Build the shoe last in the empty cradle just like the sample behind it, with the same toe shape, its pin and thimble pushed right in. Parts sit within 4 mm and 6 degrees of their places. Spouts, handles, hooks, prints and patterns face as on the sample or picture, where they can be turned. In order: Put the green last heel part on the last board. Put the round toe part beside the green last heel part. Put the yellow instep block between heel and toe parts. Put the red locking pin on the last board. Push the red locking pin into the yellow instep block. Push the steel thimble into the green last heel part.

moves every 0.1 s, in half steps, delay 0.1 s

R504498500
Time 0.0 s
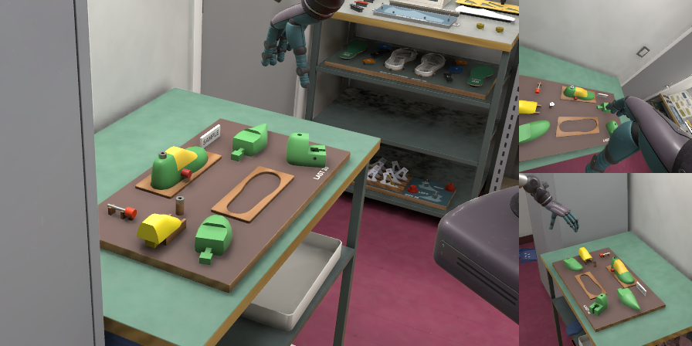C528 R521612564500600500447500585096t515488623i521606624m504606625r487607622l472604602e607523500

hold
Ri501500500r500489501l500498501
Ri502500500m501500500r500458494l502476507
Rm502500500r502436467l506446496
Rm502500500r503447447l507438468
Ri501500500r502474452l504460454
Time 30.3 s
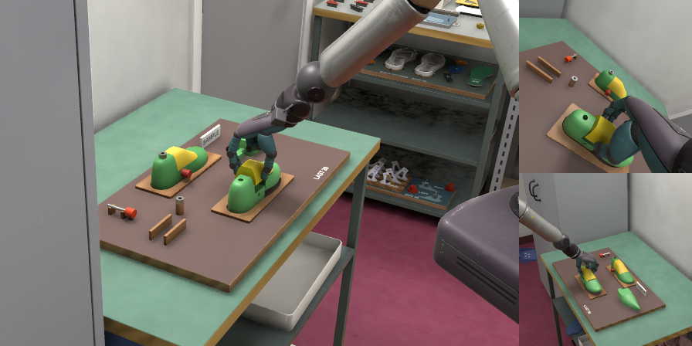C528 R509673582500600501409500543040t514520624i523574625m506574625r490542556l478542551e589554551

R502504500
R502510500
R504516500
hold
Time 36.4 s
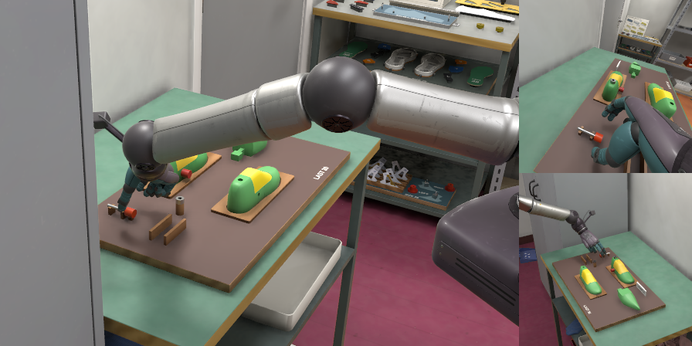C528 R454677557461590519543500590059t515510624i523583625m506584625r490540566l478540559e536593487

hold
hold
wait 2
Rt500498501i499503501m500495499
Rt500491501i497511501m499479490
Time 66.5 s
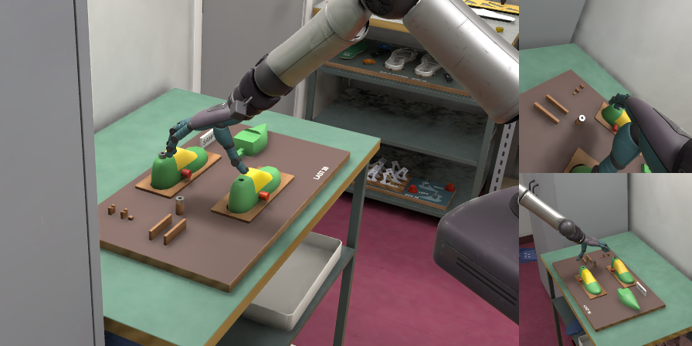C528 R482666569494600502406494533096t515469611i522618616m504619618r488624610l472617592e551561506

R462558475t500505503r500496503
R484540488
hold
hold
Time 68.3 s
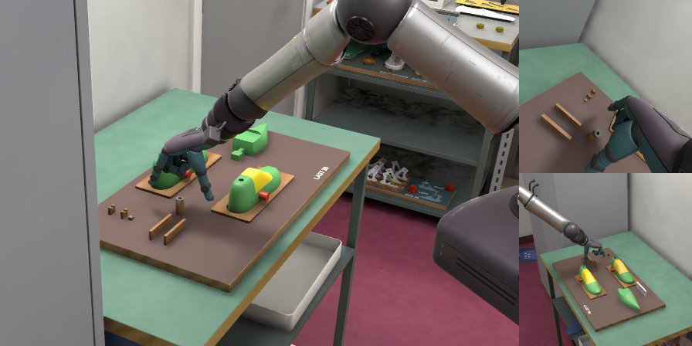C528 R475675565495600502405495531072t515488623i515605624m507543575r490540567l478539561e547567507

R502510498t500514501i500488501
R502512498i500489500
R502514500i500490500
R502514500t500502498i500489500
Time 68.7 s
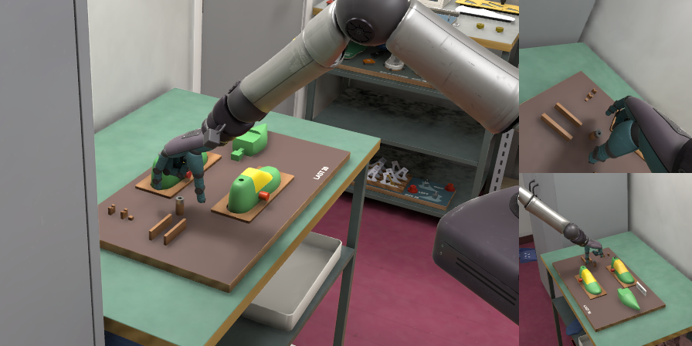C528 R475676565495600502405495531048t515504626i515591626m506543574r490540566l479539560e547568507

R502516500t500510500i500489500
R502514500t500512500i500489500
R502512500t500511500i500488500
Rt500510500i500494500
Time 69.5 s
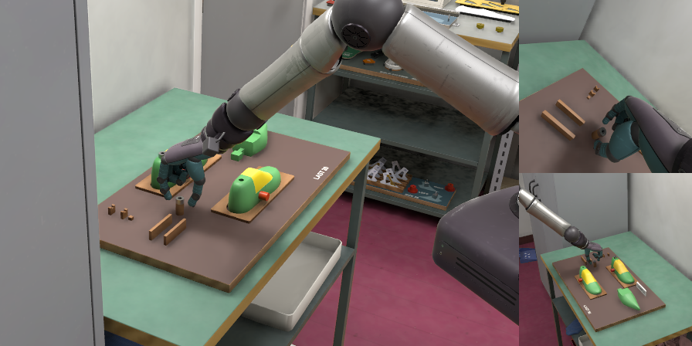C528 R475680565495600502405495531020t515522625i516569626m506543574r490540566l479539560e546570508

Rt500508499i500492498m500500499r500500499l500500499
Rt500503500i500498500m500500501r500500501l501500500
Rt500504500i500496500
Rt500503500
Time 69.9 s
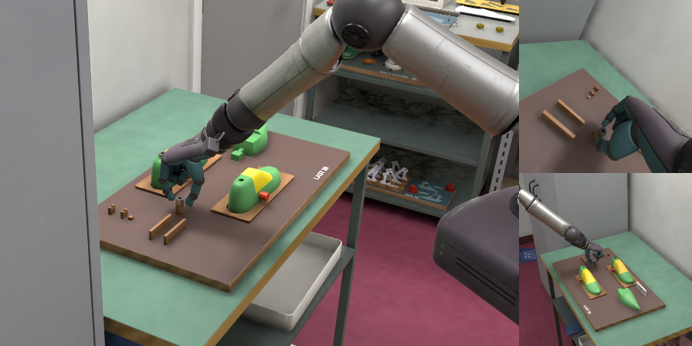C528 R475680565495600502405495531010t515528624i516562624m506543574r490540566l479539559e546570508

Ri500497500
Rt499504500i500496500
Rt499504500
Ri500498500
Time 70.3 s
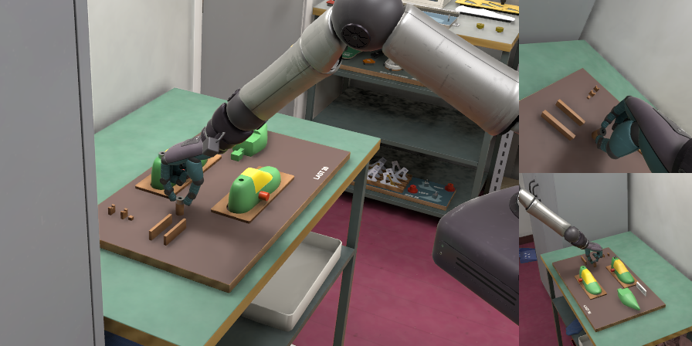C528 R475680565495600502405495531006t515530624i516560625m506543575r490540566l479539559e546570508

Rt501508498i501492497m500500499r500500499l500500499
Rt502517494i503482493m500500497r500500497l500500498
Rt503525489i505475488l500500497
R504490498t503524490m500500497r500500497
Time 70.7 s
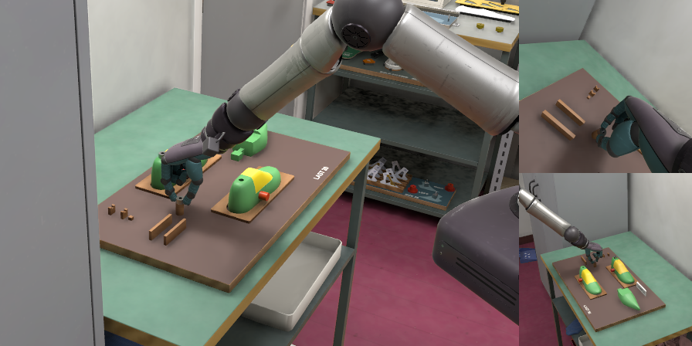C528 R475680565495600502405495531003t515533624i516558625m506543574r490540565l479539559e546570508

R504476498t503524490i505475488m500500497r500500497l501501497
R510452500i505476489m500500497r500500497
R520428502m500500497r500500497l501501498
R546414511m500500497r500500497l500500498
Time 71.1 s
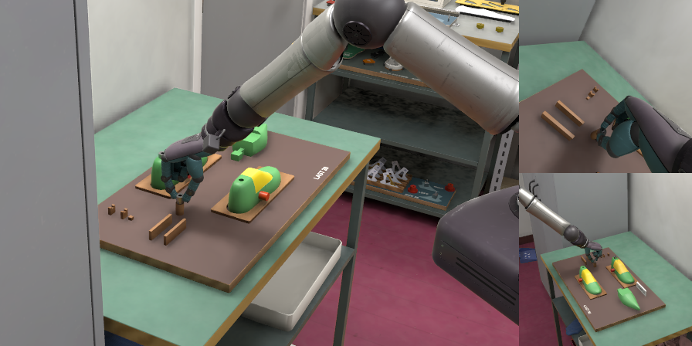C528 R475678565495600502405495531002t515534623i516558625m507544570r490540562l479540555e546568507

R582414519
R614428526m500500497r500501497l500500498
R634448532
R628470530m500500497l500501498
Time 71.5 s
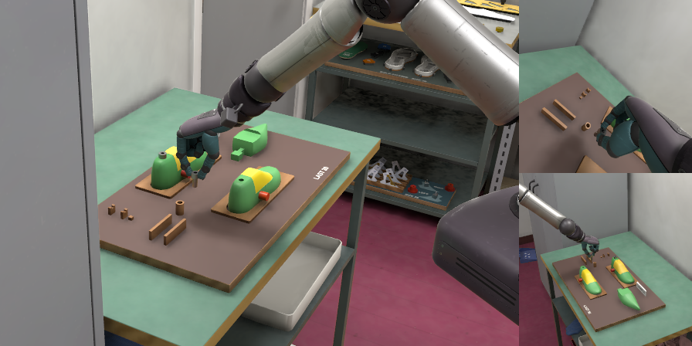C528 R484665567495600502405495531002t516534623i516558625m507544567r490540559l479540553e553558506

R606492523
R574502515m500501498r499501499e516486512
R544506509
hold
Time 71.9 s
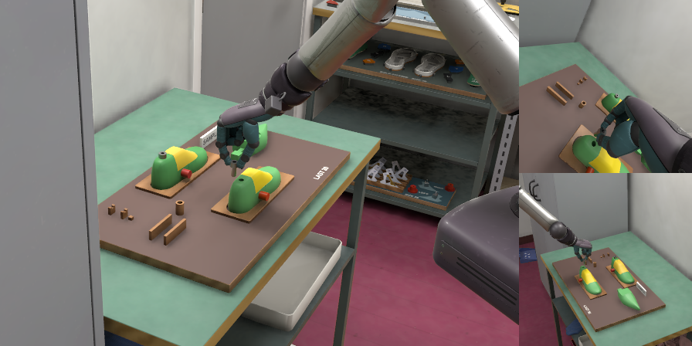C528 R501662571495600502405494531002t516534623i516558625m507544564r490541557l479541551e560550509

Rm500501499r500502499l500501500
hold
hold
hold
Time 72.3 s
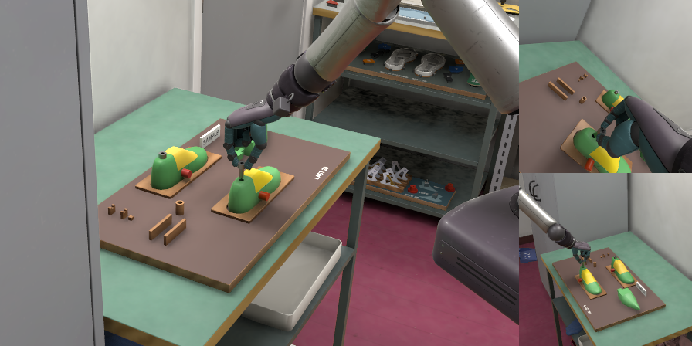C528 R504663572495600502405495531003t516534623i516558625m507546563r490543556l478542551e560550509

R502500498502498498500
R502504498
R502508498504498498500
R504514498502500498500
R504518498
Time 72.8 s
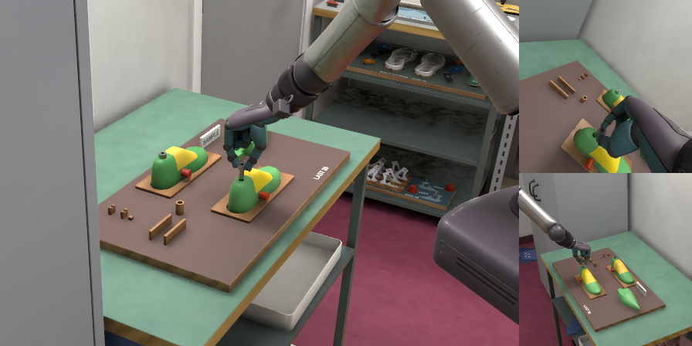C528 R504664572496600503405495530003t516534623i516558625m507546563r490543556l478542551e560551509

R504520500
hold
R502510500
hold
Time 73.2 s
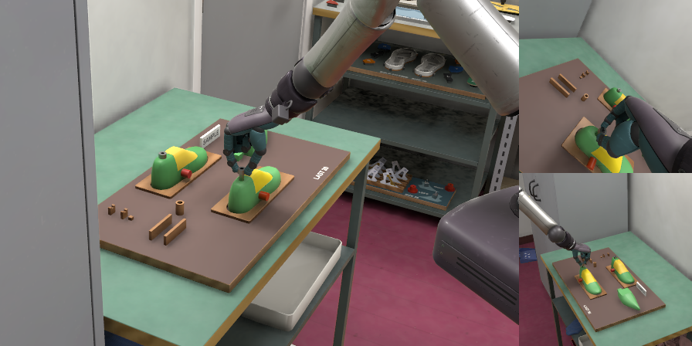C528 R504666572497600503405496531003t516534623i516558625m507546563r490543556l478542551e558552510

hold
hold
R504508498
R504514498
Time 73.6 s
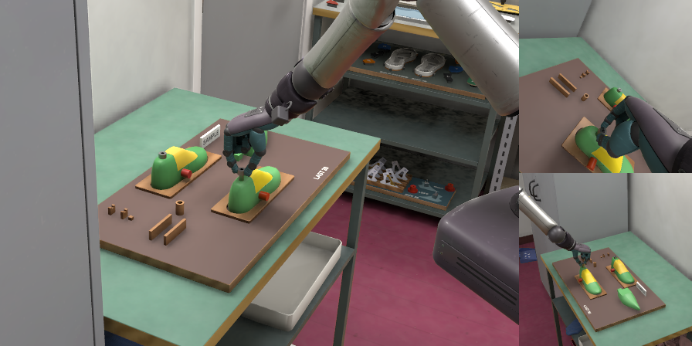C528 R504666572497600503405496531003t516534623i516558625m507546563r490543556l478542551e558552510

R504520498
R504522500
R504522500
R504522498
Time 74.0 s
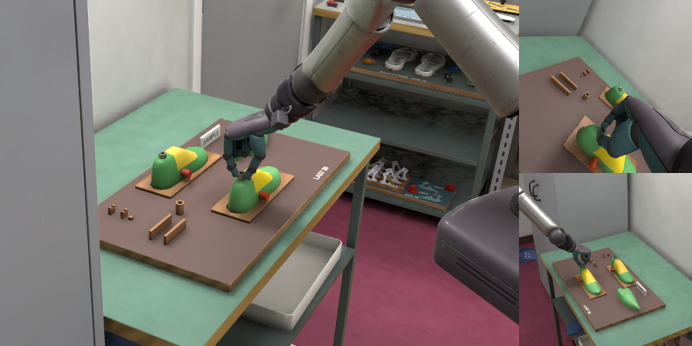C528 R504669572497600503405496531003t516534623i516558625m507546563r490543556l478542551e557553510

hold
hold
R502506498
R502502498
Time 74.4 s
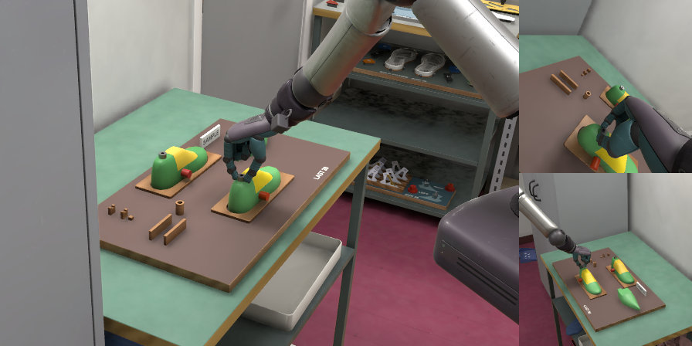C528 R504670572496600503405496531003t516534623i516558625m507546563r490543556l478542551e557554511

hold
hold
R504502498
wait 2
R504498498t501512496i502487495
R504496498t500499500i500499500
Rt500498500i500502500
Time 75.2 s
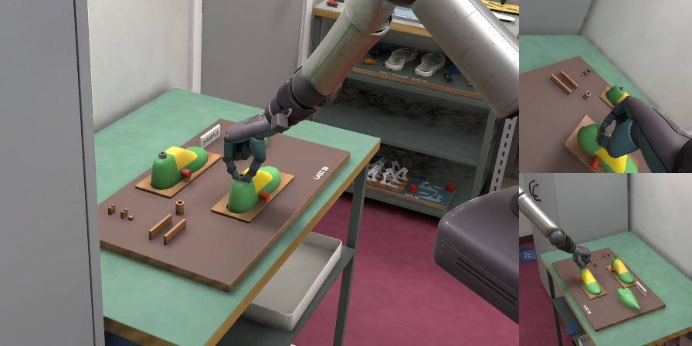C528 R504670572497600503405496531004t516533623i516558625m507546563r490543556l478542551e557554511

R504494498t500496500i500504500
R504480498t500494500i500507500m500500502r500499502l500499501
R506460496i499508500m500498506r500497503l500500503
R518436488i499505500m500499504r500498506l500499504
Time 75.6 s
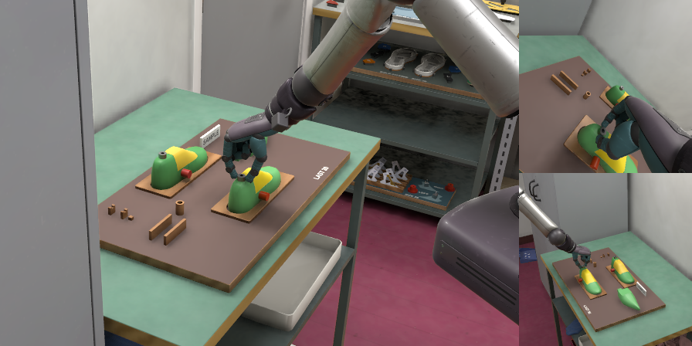C528 R504669572497600503405496531010t516530624i516562625m507546563r490543556l478542551e557553511

R530422478t499499501m500499507r500499504l501497504
R536426475m499501504l501498505
R536440477r500500502
R526462482m500500502r500500502
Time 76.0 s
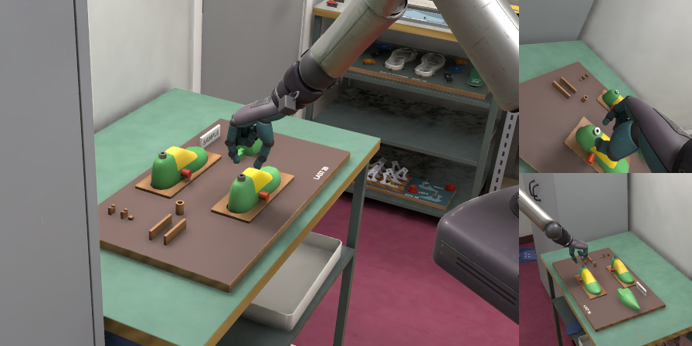C528 R507659569497600503405496531015t515526624i515568625m507544570r490541561l479539556e564546507

Rm500500502r500500502l500500502
Rr500500502
R504496498m500500502r500500502
Rr500500502
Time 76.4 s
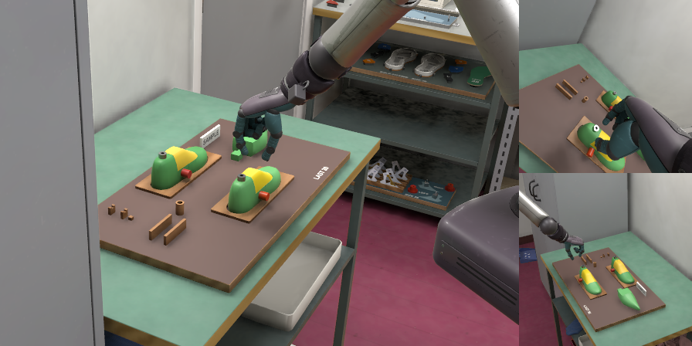C528 R510655567497600503405496531015t515526625i515568625m506544572r490541564l478539559e567542505

hold
Rm500500501
hold
hold
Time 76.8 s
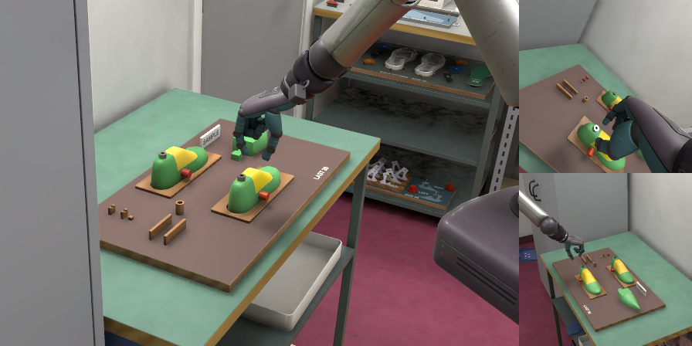C528 R510655567497600503405496531015t515526625i515568625m506544574r490541566l478539560e567542505

hold
hold
hold
hold
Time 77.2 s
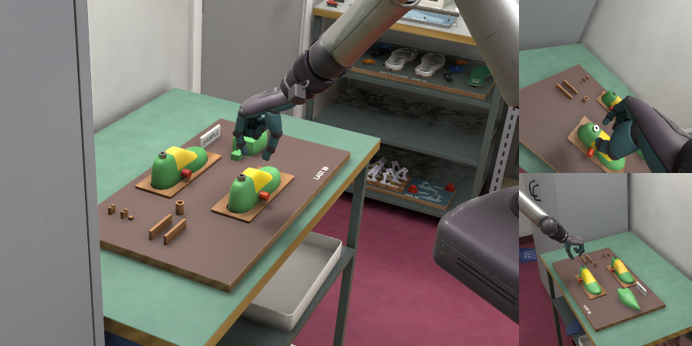C528 R510654567497600503405496531015t515526625i515568625m507544574r490541566l478539560e567542505

done
